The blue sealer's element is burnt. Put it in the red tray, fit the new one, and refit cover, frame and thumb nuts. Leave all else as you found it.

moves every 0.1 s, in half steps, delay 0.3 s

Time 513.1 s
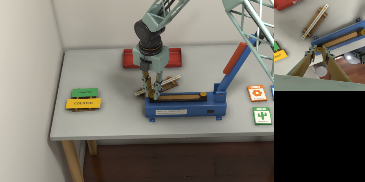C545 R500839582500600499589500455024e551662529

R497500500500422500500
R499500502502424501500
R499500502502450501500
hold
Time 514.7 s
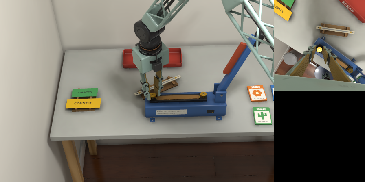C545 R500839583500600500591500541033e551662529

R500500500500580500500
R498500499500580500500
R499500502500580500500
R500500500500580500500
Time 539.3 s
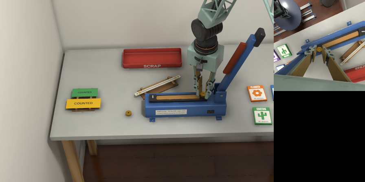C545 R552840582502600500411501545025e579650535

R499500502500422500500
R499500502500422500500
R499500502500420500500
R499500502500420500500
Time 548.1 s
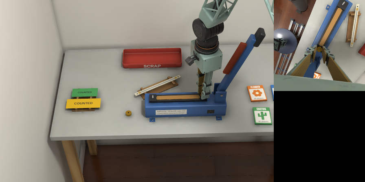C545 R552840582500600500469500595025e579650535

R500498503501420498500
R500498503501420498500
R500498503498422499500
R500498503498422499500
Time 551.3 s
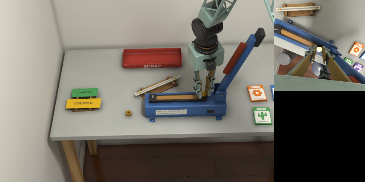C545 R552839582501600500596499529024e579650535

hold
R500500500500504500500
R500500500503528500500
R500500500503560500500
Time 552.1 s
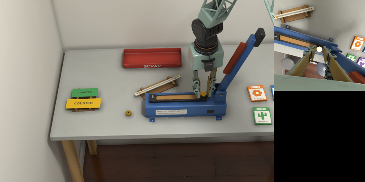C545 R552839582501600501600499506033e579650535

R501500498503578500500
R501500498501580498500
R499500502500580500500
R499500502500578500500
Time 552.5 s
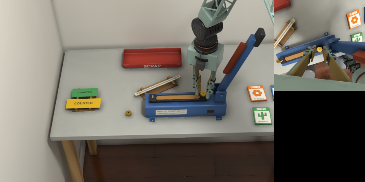C545 R552839582501600500585499447033e579650535

R500500500502578501500
R500500500503580500500
R501500498501580498500
R500500500500578500500
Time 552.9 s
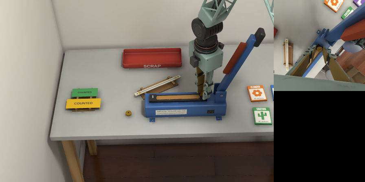C545 R552839582501600500539499408033e579650535

R500500500502578501500
R500500500502580501500
R500500500500580500500
R502500501500578500500
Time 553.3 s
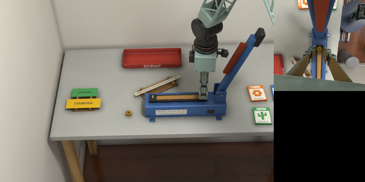C545 R552839582502600500487500401033e579650535

R500500500500578500500
R500500500501580498500
R500500500501580498500
R498500499502578501500
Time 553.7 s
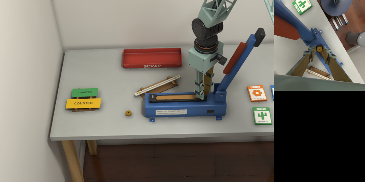C545 R553839582501600500427501432033e579650535

R500500500502578501500
R500500500500580500500
R500500500500580500500
R500500500503578500500
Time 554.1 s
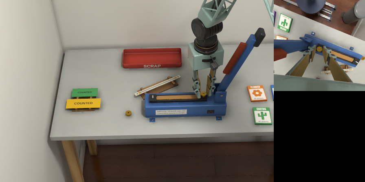C545 R552839582501600500401501486033e579650535

R500500500503578500500
R500500500500580500500
R500500500500580500500
R500500500502578501500
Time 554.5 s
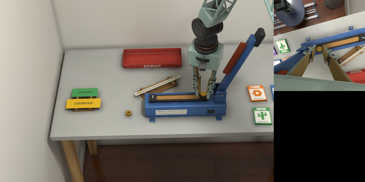C545 R553839582501600500411501546033e579650535

R500500500502578501500
R502500501500580500500
R500500500501580498500
R500500500501578498500
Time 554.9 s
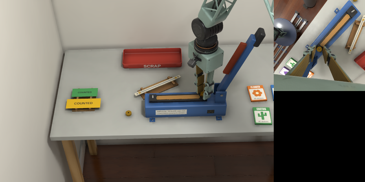C545 R552839582501600500454500589033e579650535

R498500499502578501500
R500500500502580501500
R500500500500580500500
R499500502500574500500
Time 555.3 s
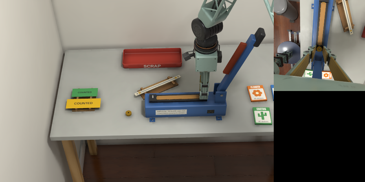C545 R552839582502600500513500599033e579650535

R500500500501544498500
R501500498501514498500
hold
R500500500500498500489
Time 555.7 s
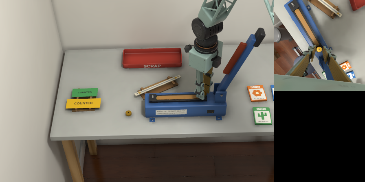C545 R552839582501600500567499574033e579650535

hold
hold
hold
R500500500500496500500
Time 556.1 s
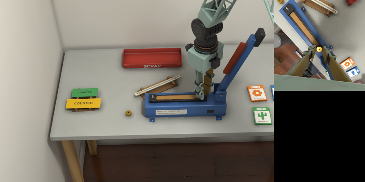C545 R553839582502600500571499570032e579650535

R500500500500466500500
R500500500499436502500
R502500501499422502500
R500500503498420499500
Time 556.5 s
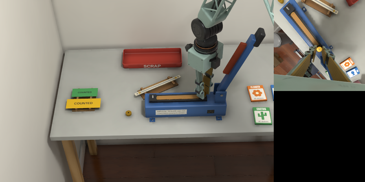C545 R552839582502600500570499571024e579650535

R499500502498422499500
R499500502498422499500
R502500501499420502500
R502500501499420502500
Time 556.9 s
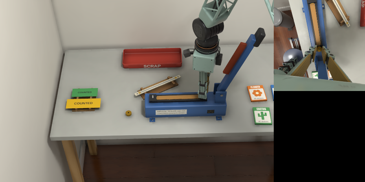C545 R552839582501600500523500597024e579650535

R502500501500422500500
R499500502501422498500
R499500502498420499500
R500500503497420500500
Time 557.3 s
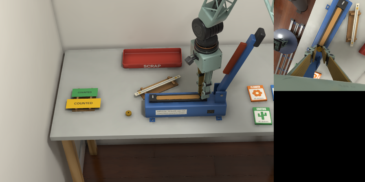C545 R552839582501600500463501593024e579650535

R500500503499422502500
R502500501503422500500
R500500503501420498500
R499500502498420499500
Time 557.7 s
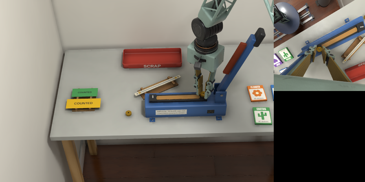C545 R552839582501600499416501554025e579650535

R499500502497422500500
R499500502500422500500
R500500503500422500500
R499500502500422500500
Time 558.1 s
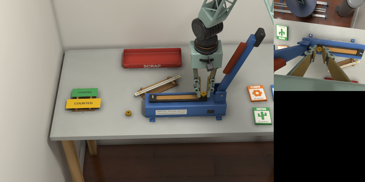C545 R552839582501600499400501496024e579650535

R499500502500420500500
R499500502500420500500
R500500503499422502500
R499500502499422502500
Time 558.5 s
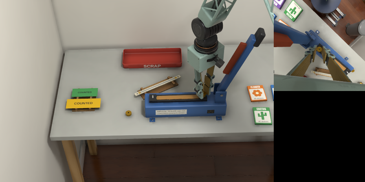C545 R552839582502600500420501440024e579650535

R499500502500422500500
R499500502500420500500
R499500502498420499500
R499500502497422500500
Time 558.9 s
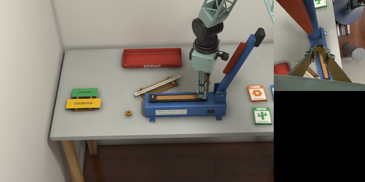C545 R552839582501600500470500405024e579650535

R499500502500422500500
R502500501499422502500
R499500502500422500500
R499500502500420500500
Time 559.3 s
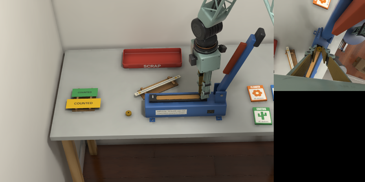C545 R552839582502600500530499405024e579650535

R499500502500420500500
R500500503497422500500
R499500502497422500500
R500500500500420500500
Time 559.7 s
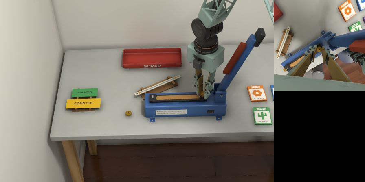C545 R552839582502600500580499439024e579650535

R500500500503420500500
R500500500500432500500
R499500502497462500500
hold
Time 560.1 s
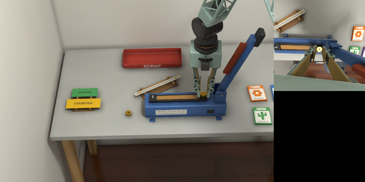C545 R552839582501600499600499496024e579650535

hold
R500500500500500500500
hold
hold
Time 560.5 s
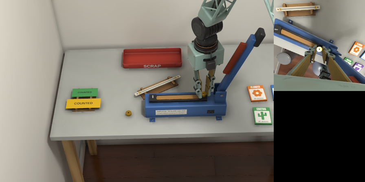C545 R552839582502600499596499528024e579650535

hold
hold
R500500500500500500510
R500500500500500500508
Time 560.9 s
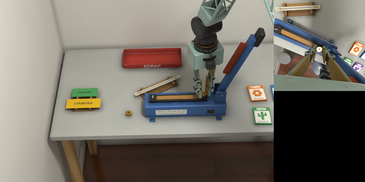C545 R552839582502600498596499529024e579650536

hold
hold
R500500500503516500500
R500500500503542500500
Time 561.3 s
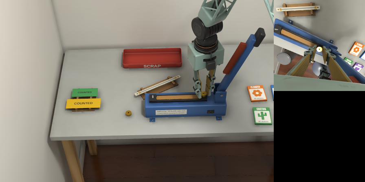C545 R552839582501600499596499529033e579650535

R500500500503558500500
R499500502502564501500
R500498500500572500500
R500498500500578500500
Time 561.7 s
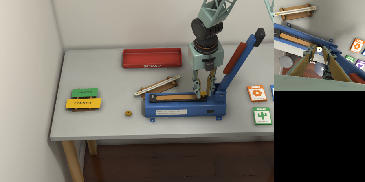C545 R552839582501600500599499514033e579650535

R499500502500580500500
R500500500501580498500
R500502500503578500500
R500500500502580501500
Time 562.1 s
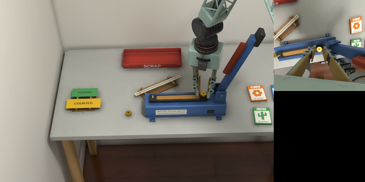C545 R552839582501600500592499460033e579650535

R500500500500580500500
R500500500500580500500
R500500500501580498500
R502500501503580500500
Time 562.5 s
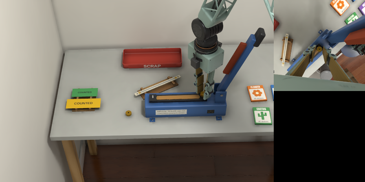C545 R552839582501600500552500415033e579650535

R498500499502580501500
R498500499500578500500
R500500500500580500500
R500500500500580500500
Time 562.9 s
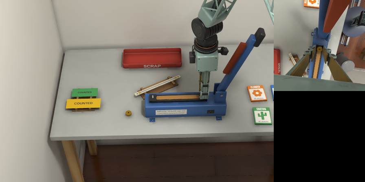C545 R552839582501600500493500400033e579650535

R502500501503580500500
R500500500503580500500
R498500499500578500500
R500500500500578500500
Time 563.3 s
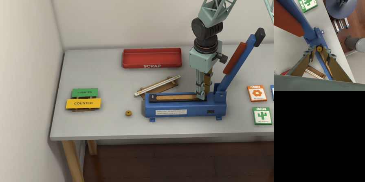C545 R552839582501600500436501423033e579650535

R502500501500580500500
R500500500502580501500
R500500500502564501500
R500500500500532500500
